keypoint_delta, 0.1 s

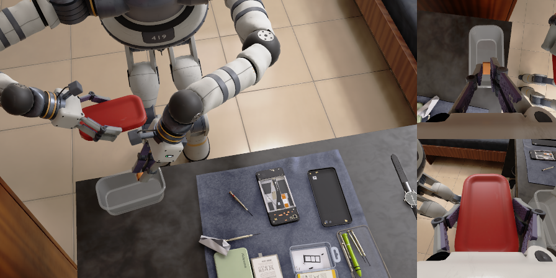R -277 929 677, 73 64 24, 31 0 -95, 97. L -178 930 519, -48 86 -15, -31 0 95, 15. Camera 1035, -3 84 55, 100 3 0

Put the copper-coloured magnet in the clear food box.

R500500500505500484495500516 L498508499504500486495500515
